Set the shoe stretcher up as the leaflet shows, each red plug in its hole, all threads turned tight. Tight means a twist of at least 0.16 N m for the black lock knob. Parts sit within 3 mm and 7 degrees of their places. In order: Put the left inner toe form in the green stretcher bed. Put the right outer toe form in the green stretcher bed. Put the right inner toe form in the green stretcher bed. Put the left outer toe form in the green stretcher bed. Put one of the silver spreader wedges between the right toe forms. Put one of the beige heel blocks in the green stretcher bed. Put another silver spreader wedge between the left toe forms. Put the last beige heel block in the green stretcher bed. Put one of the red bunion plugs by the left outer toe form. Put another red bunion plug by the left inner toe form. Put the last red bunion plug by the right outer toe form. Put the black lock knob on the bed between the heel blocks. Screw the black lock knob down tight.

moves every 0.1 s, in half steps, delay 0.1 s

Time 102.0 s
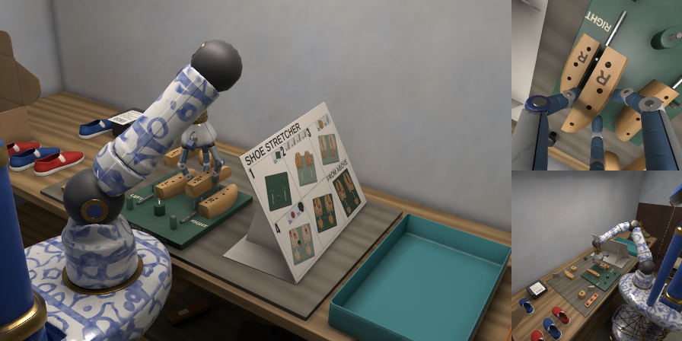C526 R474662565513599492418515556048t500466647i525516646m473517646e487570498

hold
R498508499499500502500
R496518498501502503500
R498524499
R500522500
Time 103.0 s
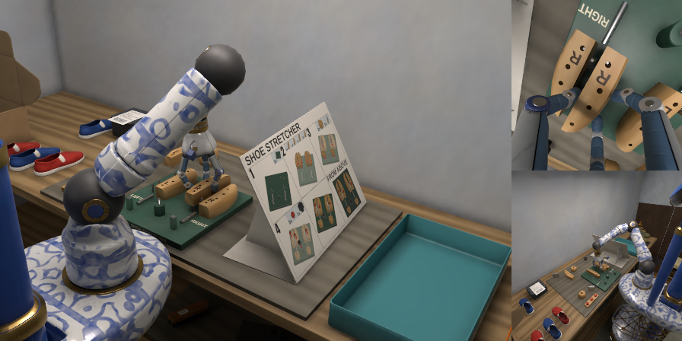C526 R473668565512599492419514557048t500466647i525516646m473517646e489572500

hold
R500508500
R498516499
R498516499
R500512500
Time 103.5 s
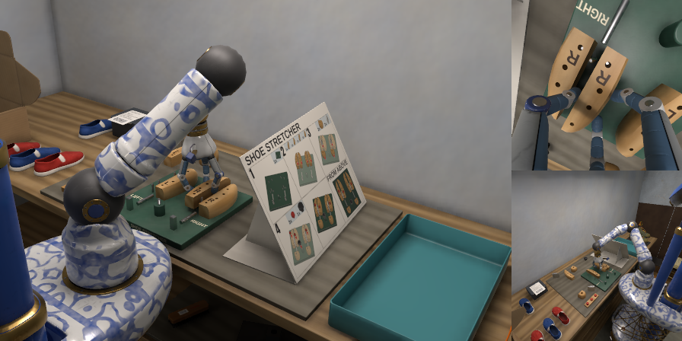C526 R473670565512599492419514557048t500466647i525516646m473517646e489573500

hold
R500502500
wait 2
R497500501t500507498i499496499m500496500
R497498501t500502500i500498500m500498500
R496494503t500499500i501500500m499500500
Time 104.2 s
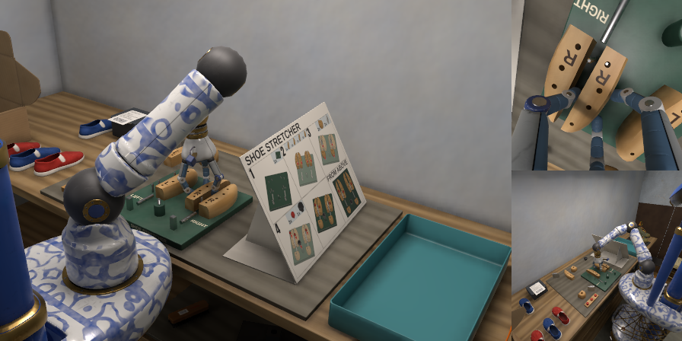C526 R473672565512599492419514557048t500465647i525516646m473516646e489573501

R496490503i501501500m499501500
R497480501t500499500i502502500m498502500
R498466499t500499499i503502500m497502500
R500446500504500500500t500497499i504502500m496502500e490478473
R500434500512502499500t500498499i505502500e487470456
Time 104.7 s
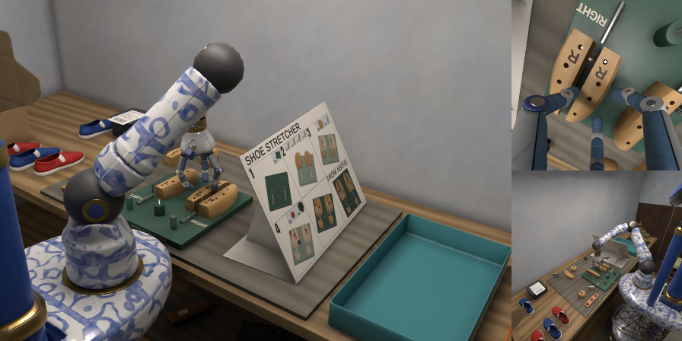C526 R472666566512599493419514557054t500462647i528518646m470518646e488571500

R502436496528506498500t500499500e479456428
R501446494544508496500i503501500e470448404
R501468494548508496500t500501500m499500500e469456406
R500488496543508498500
R499498497531504499500i501500500
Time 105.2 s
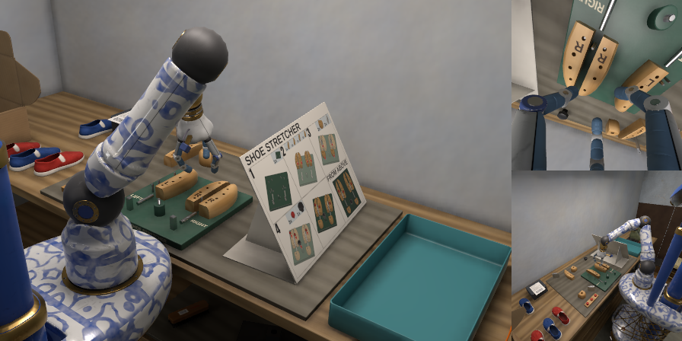C526 R473653566515596524422497563060t500461647i532519646m468519646e482560480

R500500496522502499500
R501500498511502501500
hold
hold
hold
hold
